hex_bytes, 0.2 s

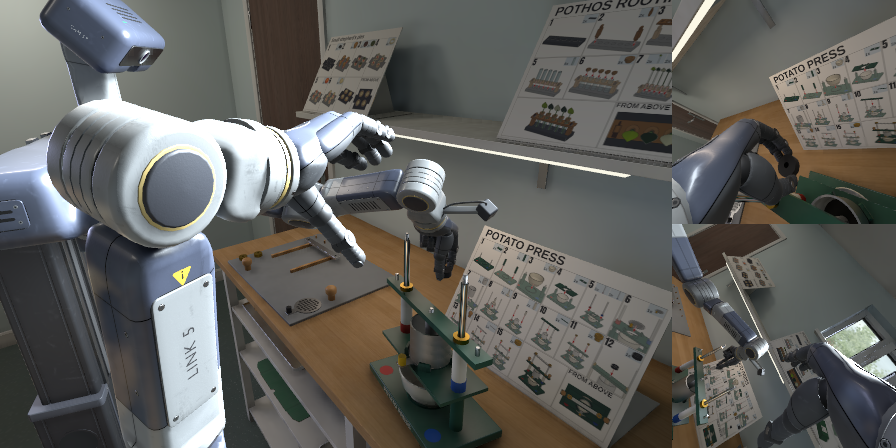R 16 136 399, 57 71 41, 14 -58 80, 96, tips 15 -12 123, 21 106 124, 4 106 125, -13 107 122, -28 104 102. L 193 404 750, 0 100 2, -46 2 -89, 24, tips 15 -27 124, 23 -66 125, 7 -66 125, -10 -43 56, -22 -42 51. Base. Camera 675, -2 37 93, 100 6 0

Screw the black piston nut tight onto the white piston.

800800800800800800000800800800800800800800800800800800800800800800861A0A8277FB7FA6FDE89800800800800800800800800800800800800800800800800800800
